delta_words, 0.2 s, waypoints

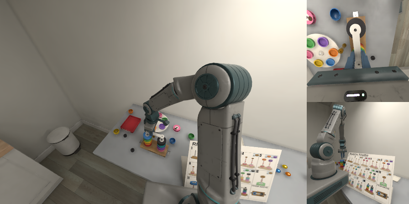R -8 610 419, 0 100 -1, -37 0 -93, 17. Base. Camera 780, 0 65 76, 100 0 0

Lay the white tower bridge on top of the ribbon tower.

R down 3 close 17 B500500500
